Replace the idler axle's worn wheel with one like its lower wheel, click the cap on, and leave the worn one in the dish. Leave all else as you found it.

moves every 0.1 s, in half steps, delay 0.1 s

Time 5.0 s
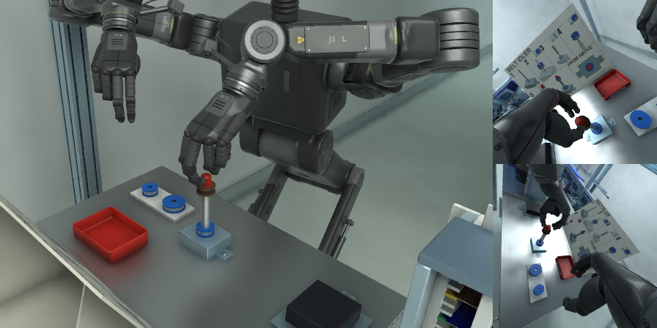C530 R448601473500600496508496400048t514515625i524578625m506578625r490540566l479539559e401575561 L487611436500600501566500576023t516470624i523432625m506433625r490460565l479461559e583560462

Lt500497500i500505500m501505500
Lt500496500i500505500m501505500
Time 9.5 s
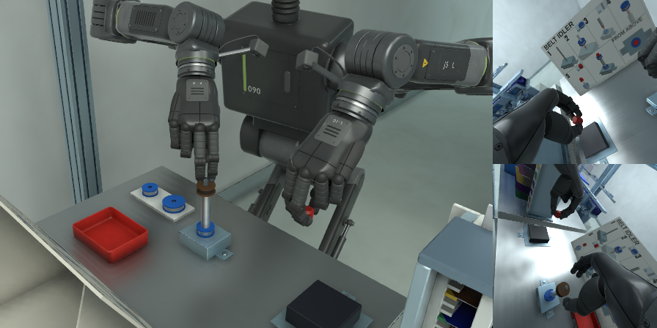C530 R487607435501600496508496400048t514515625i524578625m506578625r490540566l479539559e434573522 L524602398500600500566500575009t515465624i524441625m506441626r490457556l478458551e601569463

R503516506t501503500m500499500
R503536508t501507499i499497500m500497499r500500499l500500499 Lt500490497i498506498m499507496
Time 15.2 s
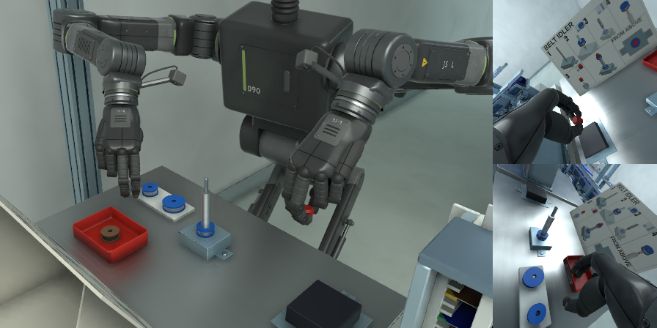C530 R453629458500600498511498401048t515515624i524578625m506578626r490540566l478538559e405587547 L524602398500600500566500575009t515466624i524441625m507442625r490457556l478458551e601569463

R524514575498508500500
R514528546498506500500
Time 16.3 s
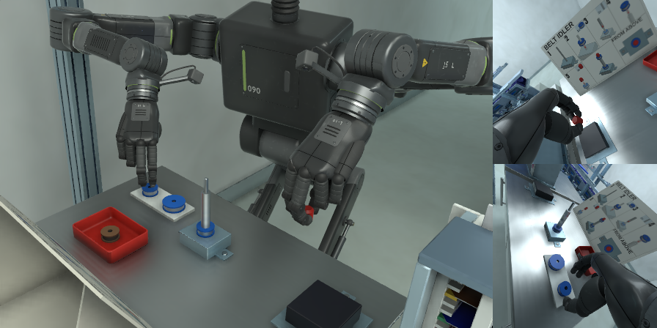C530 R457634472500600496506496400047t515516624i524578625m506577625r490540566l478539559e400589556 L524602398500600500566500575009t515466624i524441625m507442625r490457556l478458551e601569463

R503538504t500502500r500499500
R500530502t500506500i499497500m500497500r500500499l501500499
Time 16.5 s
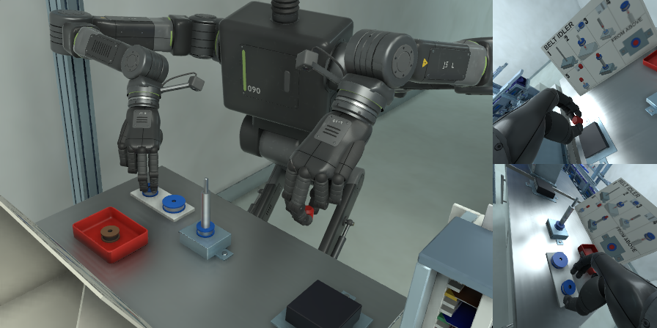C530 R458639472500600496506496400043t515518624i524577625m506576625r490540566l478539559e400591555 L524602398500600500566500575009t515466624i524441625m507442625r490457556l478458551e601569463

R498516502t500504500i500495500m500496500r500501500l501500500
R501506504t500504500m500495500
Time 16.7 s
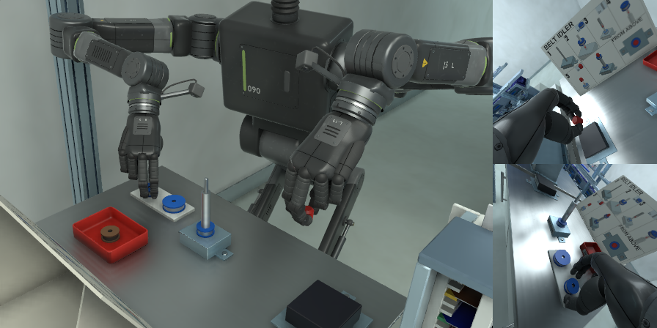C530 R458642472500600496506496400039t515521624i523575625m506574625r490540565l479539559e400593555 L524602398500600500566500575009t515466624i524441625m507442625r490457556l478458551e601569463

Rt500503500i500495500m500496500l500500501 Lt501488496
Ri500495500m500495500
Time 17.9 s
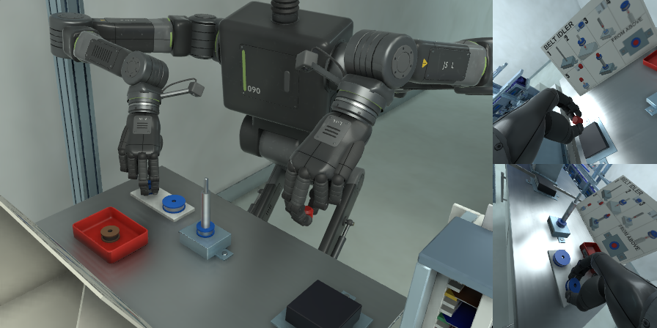C530 R457640472500600496506496400022t515528624i524562625m506567625r490540565l479539559e400592555 L524602398500600500566500575010t516466624i524441625m507441625r490457556l478458551e601569463

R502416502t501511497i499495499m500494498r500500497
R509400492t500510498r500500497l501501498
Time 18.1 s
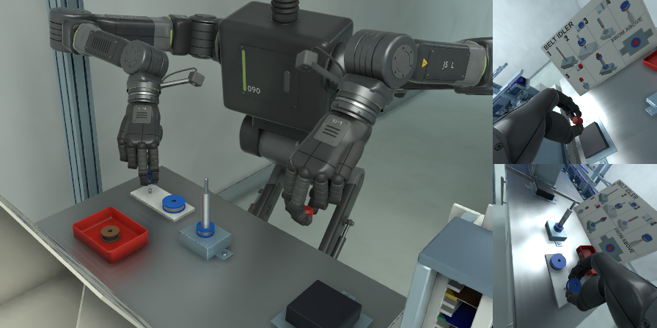C530 R457633472500600496506496400019t515530624i524561625m507566625r490540563l479539557e400589555 L524602398500600500566500575010t516466624i524441625m507441625r490457556l478458551e601569463

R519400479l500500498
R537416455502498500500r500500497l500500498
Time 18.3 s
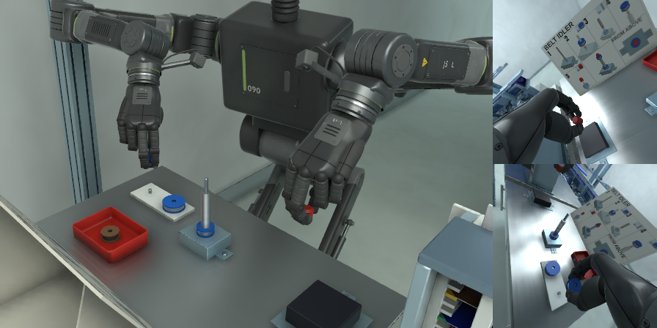C530 R459623471500600496506496400019t515530624i524561625m507566625r490540561l479540556e401584555 L524602398500600500566500575010t516466624i524441625m507441625r490457556l478458551e601569463

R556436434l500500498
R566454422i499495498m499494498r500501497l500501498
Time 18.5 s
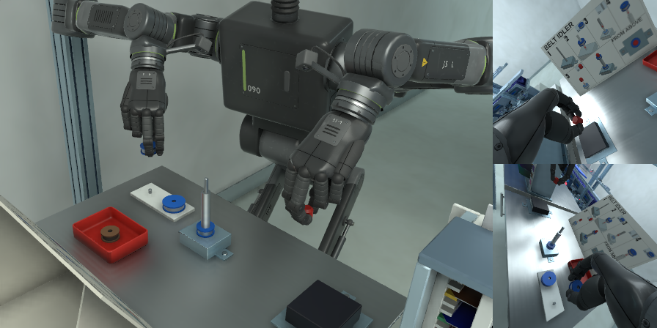C530 R463615465500600497507497400011t515535623i523558625m507563624r490540560l479540554e405579550 L524602398500600500566500575010t516466624i524441625m507441625r490457556l478458551e601569463

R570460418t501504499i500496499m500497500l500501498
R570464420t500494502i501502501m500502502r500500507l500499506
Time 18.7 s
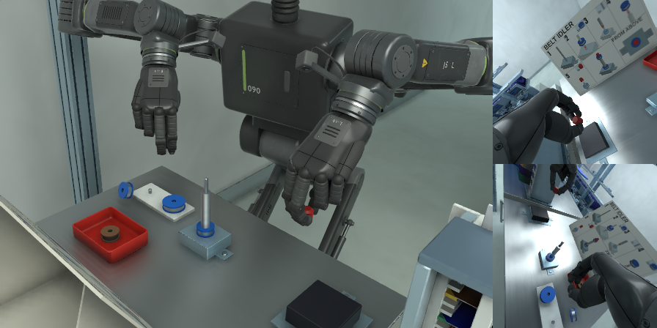C530 R470611457500600497507497400004t515539622i523556624m506561623r490541558l479540553e411576542 L524602398500600500566500575010t516466624i524441625m507441625r490457556l478458551e601569463

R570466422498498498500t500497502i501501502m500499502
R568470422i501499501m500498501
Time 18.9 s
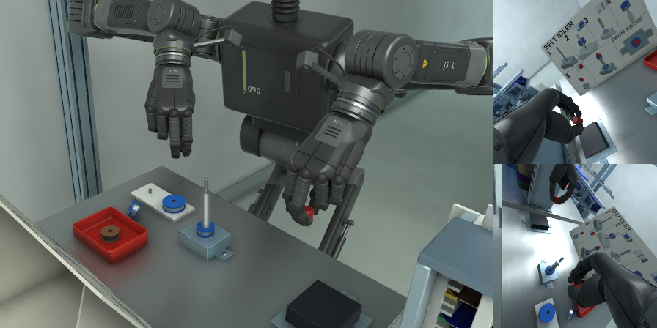C530 R477607448500600497507497400007t515537623i523556624m506561624r491540562l479539556e419574533 L524602398500600500566500575010t516466624i524441625m507441625r490457556l478458551e601569463

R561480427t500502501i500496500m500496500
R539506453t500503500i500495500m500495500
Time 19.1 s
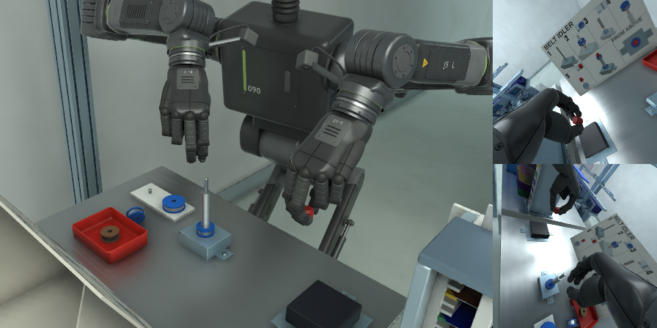C530 R484605440501600497508497400006t515536624i524555625m506559625r490540565l479539559e428573526 L524602398500600500566500575010t516466624i524441625m507441625r490457556l478458551e601569463

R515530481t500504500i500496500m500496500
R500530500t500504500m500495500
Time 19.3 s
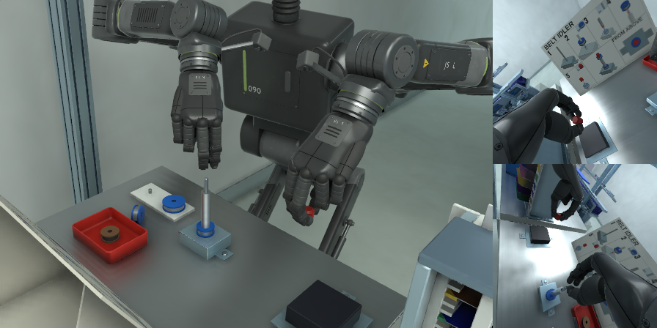C530 R488606436501600497508497400002t515538624i524553625m506556625r490540566l479539559e434573522 L524602398500600500566500576010t516466624i524441625m507441625r490457556l478458551e601569463

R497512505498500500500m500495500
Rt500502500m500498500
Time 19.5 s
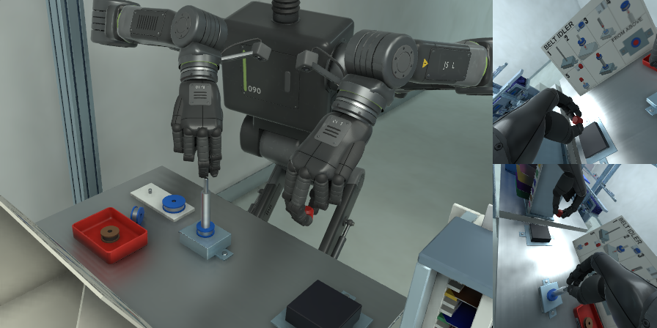C530 R488609436501600497508497400000t515540624i524551625m506554625r490540566l479539559e434575522 L524602398500600500566500575010t516466624i524441625m507441625r490457556l478458551e601569463

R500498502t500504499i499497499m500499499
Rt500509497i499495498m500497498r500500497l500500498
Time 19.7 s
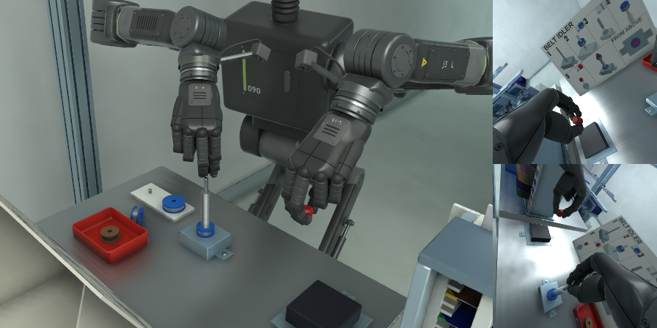C530 R488609436501600497508496400000t515541624i524551625m506552625r490540566l479539559e434575522 L524602398500600500566500575010t516466624i524441625m507441625r490457556l478458551e601569463

R485498508500502500500t501511496i498494498m500496498l501500497
R460500519500506500500t500503499i499498500m500499500r500500497
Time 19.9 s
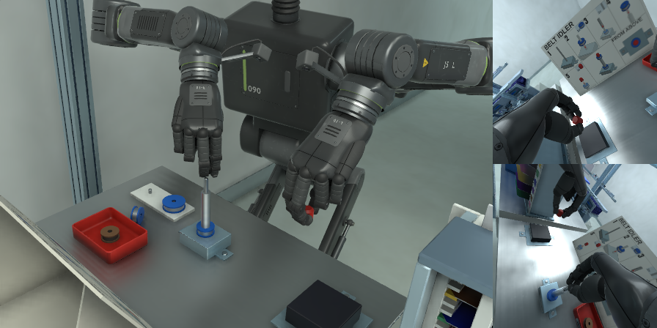C530 R488609436501600497508496400000t515543624i524550625m506552624r490541564l478539558e434575522 L524602398500600500566500575010t516466624i524441625m507441625r490457556l478458551e601569463

R432500531500510500500r500500497l501501498
R411500541498514500500l500501498e439498546
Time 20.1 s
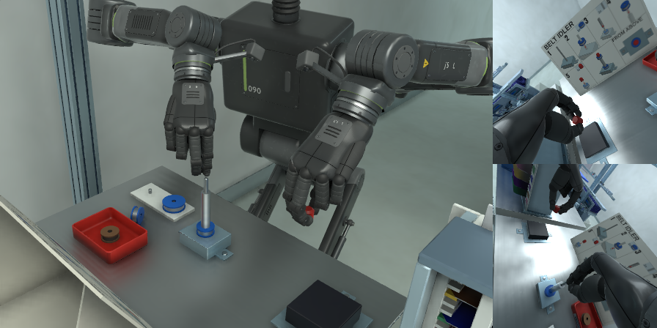C530 R483609438500600496505496400000t515542624i524551626m506552625r491540562l479539556e431575523 L524602398500600500566500575010t516466624i524441625m507441625r490457556l478458551e601569463

R400500547500516500500r499501498e434500555
R398500547500516500500e437502559
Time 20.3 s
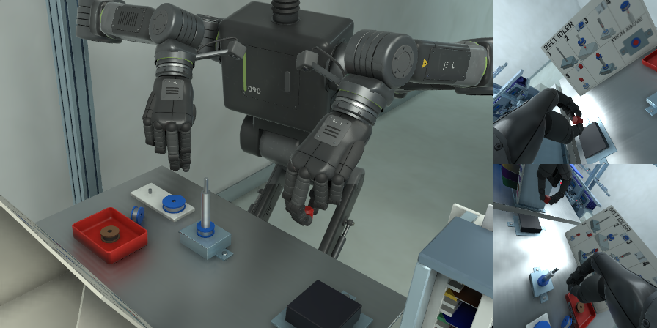C530 R473610442500600496500496400000t515542624i523551626m506552625r490541561l479540555e425575528 L524602398500600500566500575010t516466624i524441625m507441625r490457556l478458551e601569463

R400506547500516500500e441504560 Lt498492497m500503499
R402518546500518500500e443516560
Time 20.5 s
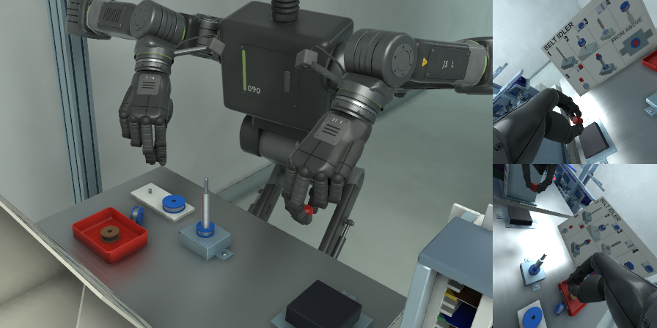C530 R463610446500600496494496400000t515542624i523551626m506552625r490541560l479540555e418575534 L524602398500600500566500575010t516466624i524441625m507441625r490457556l478458551e601569463

R419542537500516500500e455526546
R441572526500514500500e466538530
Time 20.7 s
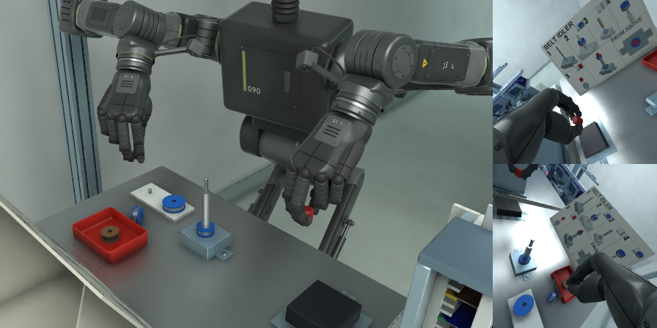C530 R454612451500600495488495401000t515542624i523551626m506552625r490541560l479540555e412576541 L524602398500600500566500575010t514466624i524441625m507441626r490457556l478458551e601569463

R470594515502512500500e480544511
R489598508500510500500e490542500
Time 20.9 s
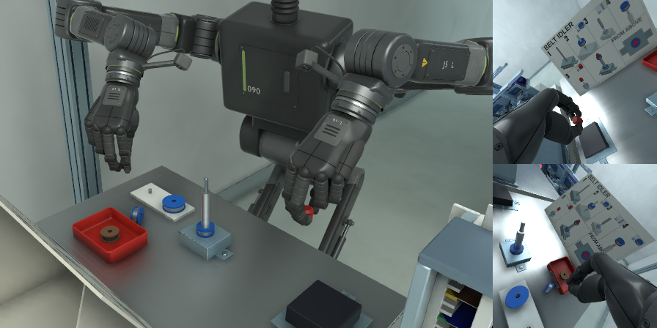C530 R449621453500600495484495401000t515542624i523551626m506552625r490541560l479540555e408580544 L524602398500600500566500575010t514466624i524441625m507441626r490457556l478458551e601569463

R499588504500508500500
R500566502
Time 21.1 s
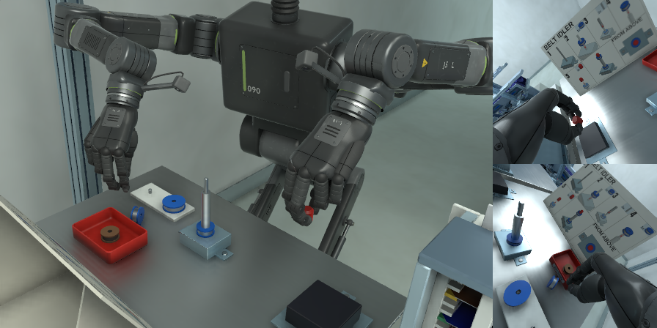C530 R448631453500600496480496402000t515542624i523551626m506552625r490541560l479540555e407584545 L524602398500600500566500575010t514466624i524441625m507441626r490457556l478458551e601569463

R504542501
R512516500 Lt501492498i499505498m499505498
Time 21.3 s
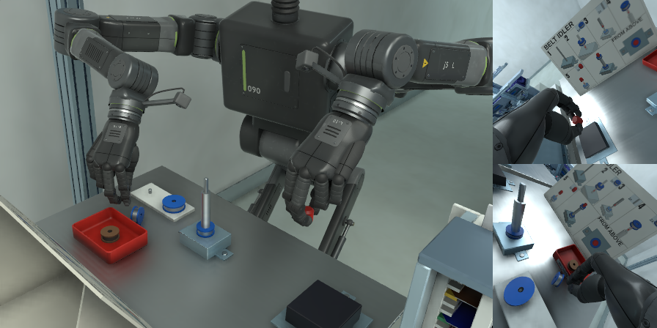C530 R448637453500600496479496402000t515542624i523551626m506552625r490541560l479540555e407587544 L524602398500600500566500575010t514466624i524441625m507441626r490457556l478458551e601569463

R518502499
R520498499
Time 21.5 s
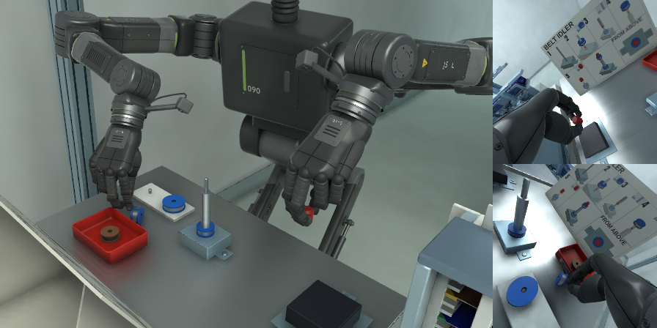C530 R449639453500600496479496402000t515542624i523550626m506552625r490541560l479540555e407588543 L524602398500600500566500575010t515466624i524441625m506441626r490457556l478458551e601569463

R522498498
R522496498
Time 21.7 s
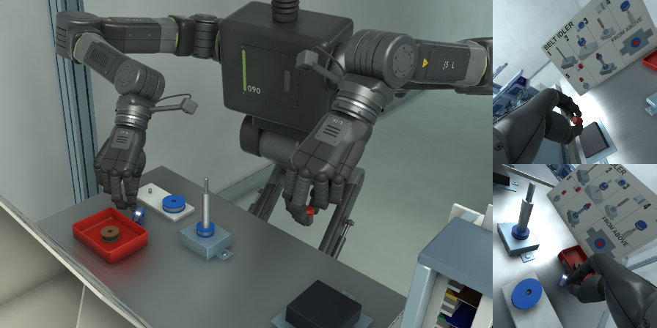C530 R452639452500600496479496402000t515542624i523551626m506552625r490541560l479540555e408588542 L524602398500600500566500575009t515466624i524441625m506441625r490457556l478458551e601569463

R518496497500496500500t500501500i500500499m500501500r500500501l500500501
R512494498500488500500t500490501i502511501m500512501r500500502l500500502
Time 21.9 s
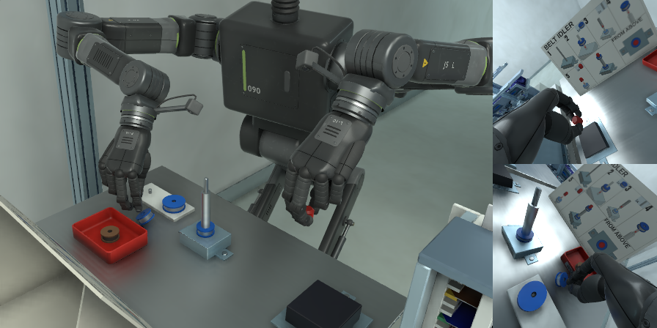C530 R454639452500600496479496402000t515542624i523550626m506552625r490541560l479540555e409588541 L524602398500600500566500575009t515466624i524441625m506441625r490457556l478458551e601569463

R508494499500476500500t500478500i501520501m500518500l501498503
R508492499498468500500t500475500i500523500m500523500r500500502l501499504
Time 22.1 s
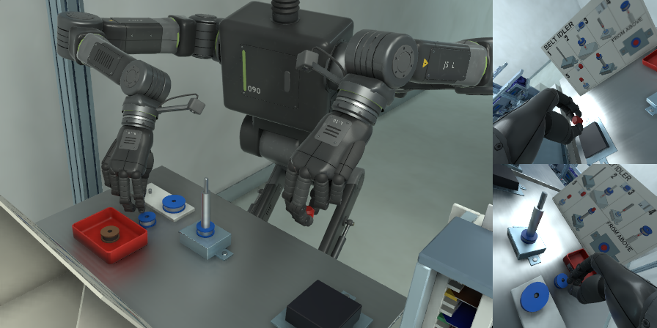C530 R455638451500600496485496401006t515537625i525557626m506559625r490541562l478540556e409588540 L524602398500600500566500575009t515466624i524441625m506441625r490457556l478458551e601569463

R508492497498464500500i499518499m500516500r500500502
R510492496500464500500r500500502
